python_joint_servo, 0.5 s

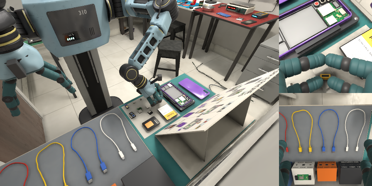R joints 122 46 -102 98 -67 98 141, 463 -199 1046, 0 0 -100, 0 100 0, 112, tips 19 -66 131, 19 66 131, -19 66 131, -19 -66 131. L joints 100 23 -129 106 -117 86 57, 477 207 786, 35 55 -76, 83 -55 -1, 0, tips 19 6 109, 19 -7 109, -19 -11 110, -19 11 110. Torso joints 622. Base. Camera 809 -123 1297, -59 37 -71, 56 83 -3
right.servo_j([2.125, 0.805, -1.785, 1.708, -1.170, 1.710, 2.461])
right.gripper.move(0.112)
right.move_thumb(0.019, -0.066, 0.131)
right.move_index(0.019, 0.066, 0.131)
right.move_middle(-0.019, 0.066, 0.131)
right.move_ring(-0.019, -0.066, 0.131)
left.servo_j([1.742, 0.399, -2.260, 1.858, -2.038, 1.506, 0.987])
left.gripper.move(0.000)
left.move_thumb(0.019, 0.006, 0.109)
left.move_index(0.019, -0.007, 0.109)
left.move_middle(-0.019, -0.011, 0.110)
left.move_ring(-0.019, 0.011, 0.110)
torso.move(0.622)
base.move(0.000, 0.000, 0.000)

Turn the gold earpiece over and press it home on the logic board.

right.servo_j([2.125, 0.807, -1.785, 1.710, -1.170, 1.709, 2.461])
left.servo_j([1.625, 0.125, -2.329, 1.647, -2.027, 1.800, 1.198])
left.move_thumb(0.019, 0.005, 0.108)
left.move_index(0.019, -0.005, 0.107)
left.move_middle(-0.019, -0.006, 0.107)
left.move_ring(-0.019, 0.006, 0.107)
